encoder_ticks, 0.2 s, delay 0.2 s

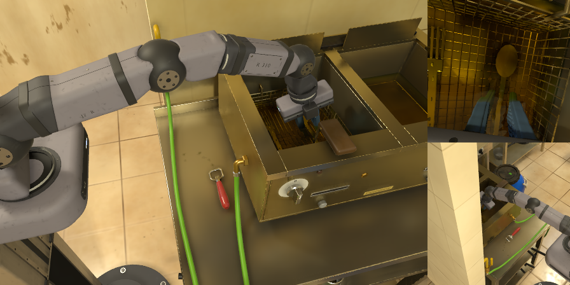R joints -9 73 38 -3 51 100, 730 97 108, 32 1 -95, 95 0 32, 25. Torso joints 930. Camera 337 -435 774, 14 64 -75, 97 -23 -2
1945,2876,2475,2018,2632,3190,25,930

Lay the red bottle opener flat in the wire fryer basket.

1944,2852,2508,2018,2622,3191,25,930
